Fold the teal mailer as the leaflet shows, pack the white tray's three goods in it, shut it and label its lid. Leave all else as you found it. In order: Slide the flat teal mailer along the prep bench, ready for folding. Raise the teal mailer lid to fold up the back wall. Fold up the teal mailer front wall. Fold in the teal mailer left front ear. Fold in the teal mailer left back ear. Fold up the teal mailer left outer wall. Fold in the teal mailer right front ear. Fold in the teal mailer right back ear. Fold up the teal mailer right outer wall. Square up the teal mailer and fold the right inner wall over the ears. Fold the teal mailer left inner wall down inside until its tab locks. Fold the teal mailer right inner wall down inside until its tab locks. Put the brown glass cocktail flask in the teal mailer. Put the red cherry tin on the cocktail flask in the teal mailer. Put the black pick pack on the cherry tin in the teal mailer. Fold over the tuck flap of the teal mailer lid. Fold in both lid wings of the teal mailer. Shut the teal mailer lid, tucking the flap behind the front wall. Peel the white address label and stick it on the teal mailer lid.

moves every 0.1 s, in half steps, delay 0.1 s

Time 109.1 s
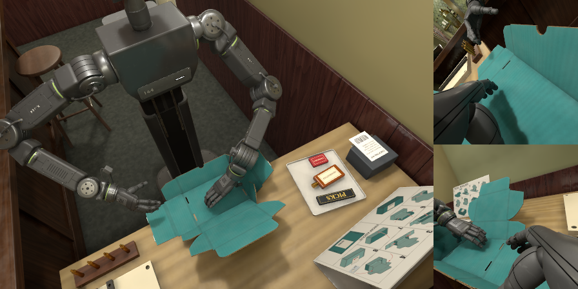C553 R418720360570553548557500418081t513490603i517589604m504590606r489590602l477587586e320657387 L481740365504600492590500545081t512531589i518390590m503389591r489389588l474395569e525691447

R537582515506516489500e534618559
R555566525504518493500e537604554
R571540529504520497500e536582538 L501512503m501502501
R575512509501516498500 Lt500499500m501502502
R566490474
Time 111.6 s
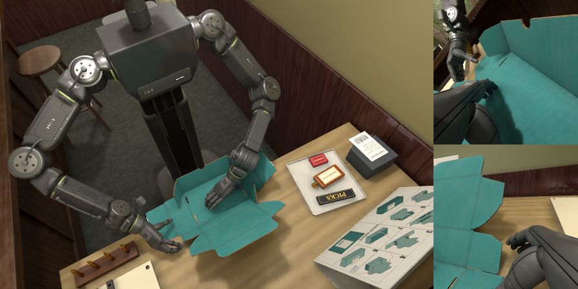C553 R441733328565569531543500410081t513490603i517589604m504590606r489590602l476588586e346661360 L480743365503600491590501544081t513532589i518390590m503388590r489389588l474395569e524692447

R497486555511464479500 Lt501498502
R471472557515464476500
R470468563516472475500 Lm501509505
R488478573515486476500
R508492582513500480500i501499501
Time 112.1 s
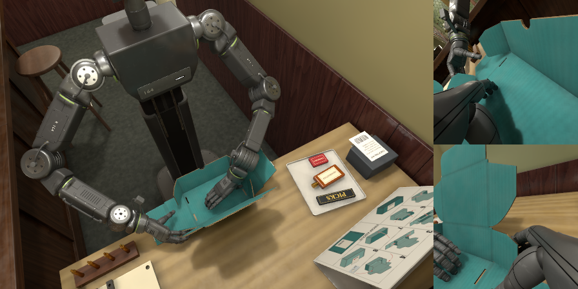C553 R443731337564558550561501421081t513490603i517590604m504590606r489590602l476588586e344674369 L480743365503600491590502544081t513531589i518390590m503388590r489389588l474395569e524692447

R530502584510512485500
R551506578507520490500
R573506567504526493500
R577504551502526496500i501498501 Lm502509505
R558500531
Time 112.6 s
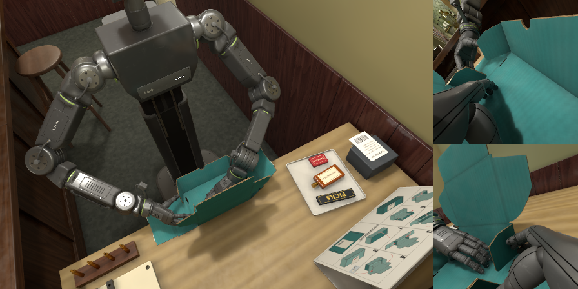C553 R448730352573548549556500417081t513490603i517588604m504590606r489590602l476588586e341679375 L480743365503600491590502544081t513531589i518390590m503389590r489389588l474395569e524692447

R533500515i501501500
Ri500502499
Lm502510505
Rm500500499
hold
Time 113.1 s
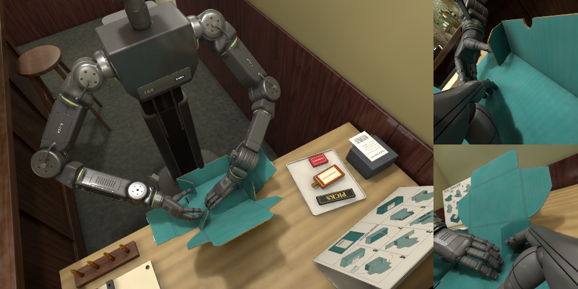C553 R455730355577547543549499413081t512489603i518586605m503590606r489590602l476588586e345680374 L480743365503600491590502544081t513531589i518390590m503389590r489389588l474395569e524692447

R485498494500498500500
R452492479500494500500 Li500501500
R418488462500488500500e451482528 Lt501498503
R393484454500484500500e443476533 Li500500499
R395488464494488499500m500500501e445484543
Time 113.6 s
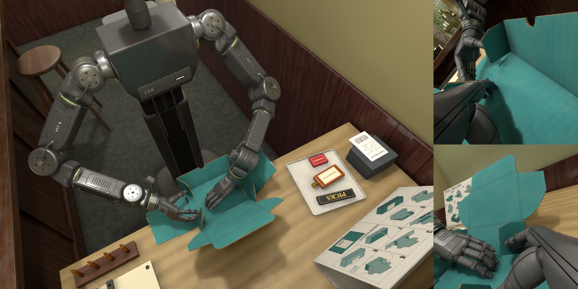C553 R450729353576547545552500414081t513490603i518585605m504589605r489590602l476588586e341679376 L480743365503600491590502544081t513531589i518390590m503389590r489389588l474395569e524692447

R413496492480496498500e449498561 Lm502511505
R435508524465504497500 Li500500501
R451516544456508497500
R457518554452510497500 Lm501511506
R457520554451512498500
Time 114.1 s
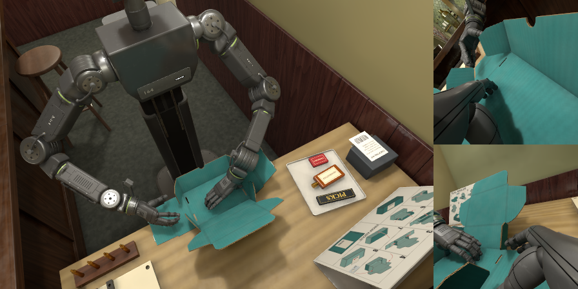C553 R434729351575552541554487417081t513490603i518585605m504589606r489590602l476588586e331680388 L480743365503600491590501544081t513531589i518390589m503389590r489389588l474395569e524692447

R457522554451514498500 Lt501497502
R455522553451514498500
R454524555452514497500 Lt501497501
R454524555451514498500 Lm502512506
R456524556451512498500
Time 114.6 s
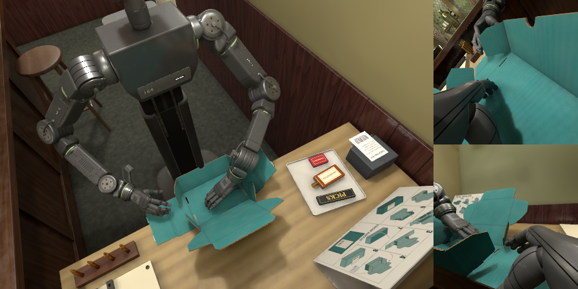C553 R425733361578560516547459422081t513490603i518585605m504589606r489590602l476588586e330689417 L480743365503600491590501544081t513531588i518390590m503389590r489389588l474395569e524692447

R456524556451512498500
R459528555451512498500 Lt502497503
R463532551450512496500
R474544540451512494500e589524580
R487564525451512494500e594536540 Lm502512507
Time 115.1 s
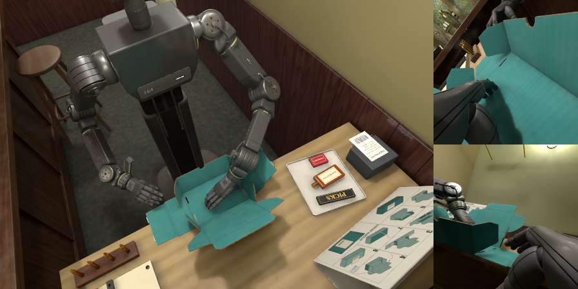C553 R417738370579560489540434436081t513490603i518585605m504589606r489590602l476588586e343695447 L480743365503600491590502544081t513531588i518390590m503389590r489389588l474395569e524692447

R501582510452512492500e599550501 Lt502497503
R514596499451512490500e603560465
R527590483457510491500
R538566459470506493500 Lt502497503m502513506
R542534443483504498500
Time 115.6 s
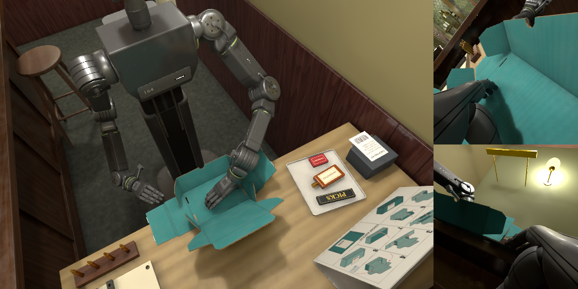C553 R417753372581547464531415458081t513490603i518585605m504589606r489590602l476588586e362704448 L480743365503600491590502544081t513531588i518390590m503389591r489389588l474395569e524692447

R539502441
R528472452498498504500
R518446471500494504500
R513430489503490506500 Li500500499
R515422501506484510500m500501499e443478521
